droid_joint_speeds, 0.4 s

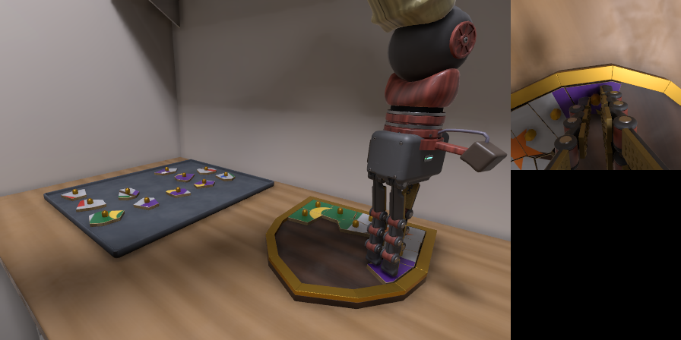R joints 47 47 29 63 0 42 -100, 508 -511 39, 0 1 -100, -80 60 1, 11. Torso joints 339. Base. Camera 127 -460 265, 88 37 -29, 39 -92 1

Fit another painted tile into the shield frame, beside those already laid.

[0.00, -0.01, 0.00, 0.01, 0.00, 0.00, 0.00, 0.82, 0.000, 0.000, 0.000, 0.000]
